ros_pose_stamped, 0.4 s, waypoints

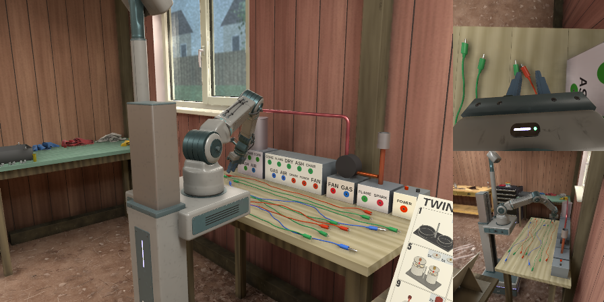R 626 386 40, -1 50 -87, 100 1 0, 28. Base. Camera -765 -890 522, 71 67 -19, 68 -73 -2
pose: {position: {x: 0.6256, y: 0.3855, z: 0.0396}, orientation: {x: -0.681, y: -0.685, z: -0.180, w: 0.185}}
gripper: {position: 0.0284}
base: {forward: 0.0000, left: 0.0000, turn_left: 0.000}

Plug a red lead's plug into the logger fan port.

pose: {position: {x: 0.6224, y: 0.3872, z: 0.0143}, orientation: {x: -0.654, y: -0.711, z: -0.173, w: 0.191}}
